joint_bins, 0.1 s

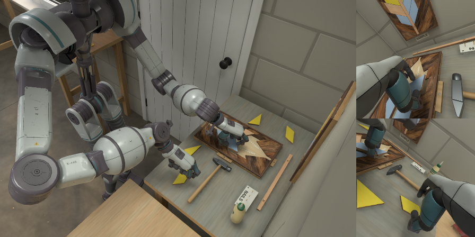R joints 76 52 -101 122 25 -70 90, 563 -151 901, 1 0 -100, 100 -5 1, 28, tips 24 25 133, 25 92 135, 9 55 92. L joints 30 12 -31 101 -15 -89 54, 702 104 901, 11 6 -99, -89 -44 -13, 19, tips 25 -30 134, 26 -84 135, 8 -55 80. Torso joints 569. Base. Camera 804 -719 1897, -30 62 -73, 89 46 3

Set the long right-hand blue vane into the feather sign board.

128 128 128 128 128 128 128 61 128 128 128 128 128 128 128 128 128 128 127 128 126 126 129 130 8 128 128 128 128 128 128 128 128 128 128 128 128 128
